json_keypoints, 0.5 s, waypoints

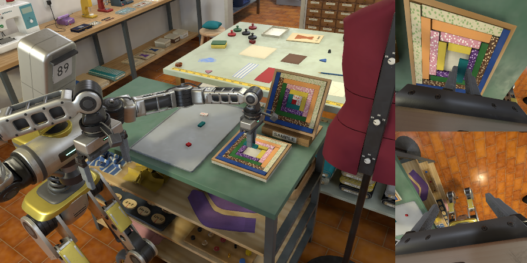R 394 -86 369, 0 0 -100, 0 -100 0, 110. L 462 540 76, 0 -6 -100, 1 -100 6, 18. Base. Camera 1002 -487 927, -51 65 -56, 82 57 -8
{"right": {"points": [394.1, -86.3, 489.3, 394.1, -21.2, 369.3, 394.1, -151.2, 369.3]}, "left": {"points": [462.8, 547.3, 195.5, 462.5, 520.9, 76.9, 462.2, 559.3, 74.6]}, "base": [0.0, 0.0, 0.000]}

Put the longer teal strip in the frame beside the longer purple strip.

{"right": {"points": [394.5, -85.6, 489.2, 394.4, -20.7, 369.2, 394.3, -150.7, 369.3]}, "left": {"points": [461.8, 547.1, 155.7, 461.9, 522.7, 37.8, 461.8, 542.5, 35.4]}}
